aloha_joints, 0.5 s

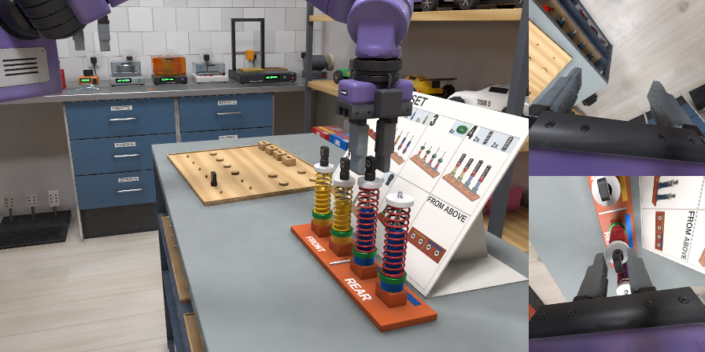R joints 124 41 -76 75 74 -76 49, 184 -764 1019, 0 0 -100, 74 -67 0, 30. L joints 155 13 23 102 -4 -72 49, 490 166 1153, 0 0 -100, 0 100 0, 94. Torso joints 838. Base. Camera -474 -966 1220, 82 48 -31, 50 -86 0
[2.705, 0.232, 0.401, 1.777, -0.071, -1.256, 0.847, 1.00, 2.157, 0.722, -1.325, 1.316, 1.300, -1.324, 0.854, 0.32, 0.838, 0.000, 0.000, 0.000]

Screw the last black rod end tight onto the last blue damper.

[2.705, 0.233, 0.400, 1.779, -0.073, -1.253, 0.846, 1.00, 2.236, 0.661, -1.436, 1.316, 1.308, -1.449, 0.913, 0.32, 0.838, 0.000, 0.000, 0.000]
